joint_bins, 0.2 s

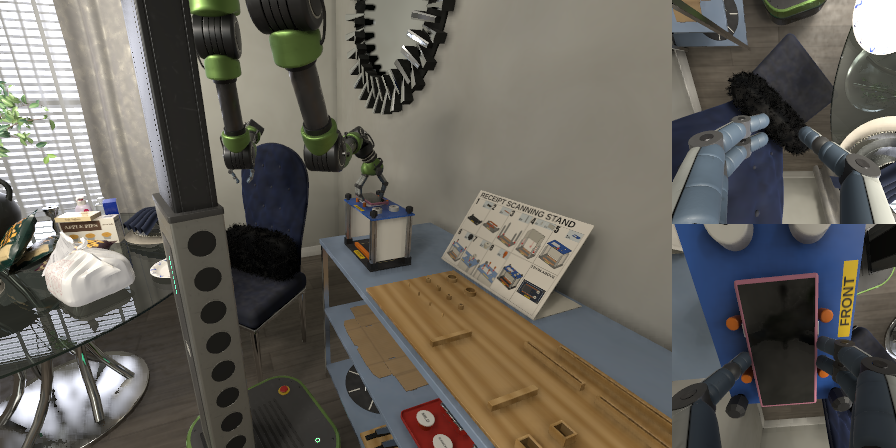R joints -38 27 70 -32 -74 -124, 580 100 234, -1 0 -100, -96 27 1, 69, tips 0 -44 145, 12 42 146, -12 42 146. L joints 59 12 95 -42 -109 -94, 248 639 254, 0 0 -100, -93 37 0, 32, tips 0 25 145, 12 -25 146, -12 -25 147. Torso joints 831. Base. Camera -256 -867 582, 53 77 -34, 82 -57 -2

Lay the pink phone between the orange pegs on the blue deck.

128 128 125 128 130 130 110 128 128 128 128 128 128 128 128 128 128 128 128 128 128 128 66 128 128 128 128 128 128 128 128 128 128 128 128 128
